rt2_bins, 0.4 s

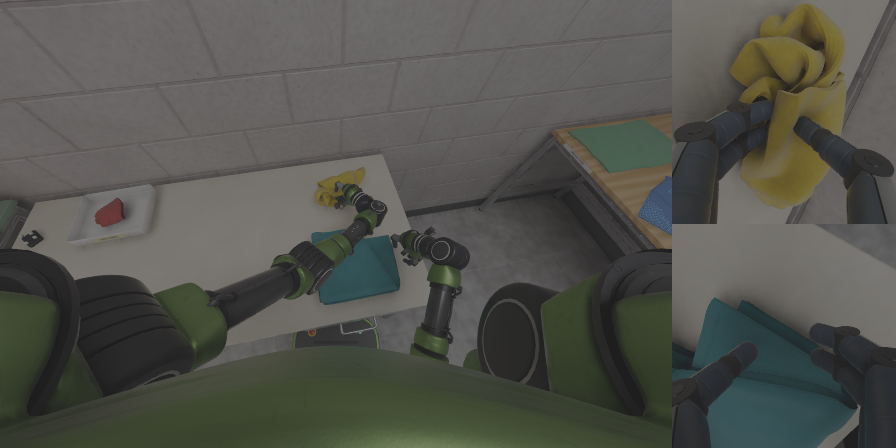R 383 -235 894, 16 2 -99, -74 -66 -13, 43, tips 0 -30 145, 12 29 147, -12 29 147. L 664 -11 855, 56 43 -71, 56 43 71, 17, tips 0 16 146, 12 -16 147, -12 -18 146. Base. Head 0 62. Camera 97 -2 1645, 47 0 -88, 0 -100 0

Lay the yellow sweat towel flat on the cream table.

0 128 128 128 128 128 128 170 128 128 128 128 128 128 128 128 128 126 126 126 128 128 128 255 128 123 128 128 134 128 128 132 129 128 128 128 128 128
